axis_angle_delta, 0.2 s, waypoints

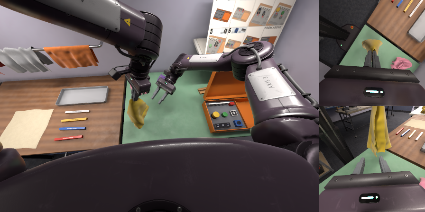R 445 -22 176, -64 65 -41, 71 70 0, 42. L 381 75 315, -16 30 -94, 88 48 0, 2. Base. Head -6 62. Camera 121 -8 709, 47 -5 -88, -10 -99 0

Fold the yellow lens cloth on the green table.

right position: -0.4 1.3 -0.8; rotation: 0.08 0.11 -0.99 0.5; gripper: 3.6
left position: 0.0 0.0 0.0; gripper: 0.4
base: 0.0 0.0 0.0
